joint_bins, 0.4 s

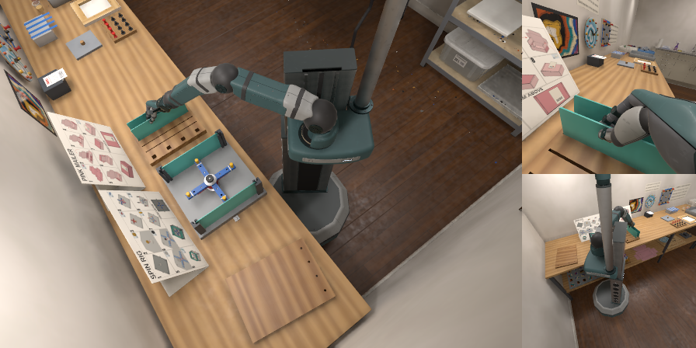R joints 109 69 63 0 46, -162 -748 909, 31 -43 -85, -81 -59 0, 0, tips 15 39 124, 23 52 126, 6 52 124. Torso joints 722. Base. Camera 684 -126 2100, -42 -7 -90, -1 100 -8

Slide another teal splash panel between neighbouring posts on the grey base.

128 122 131 130 128 0 129 130 127 127 126 128 128 126 128 128 128 128 128
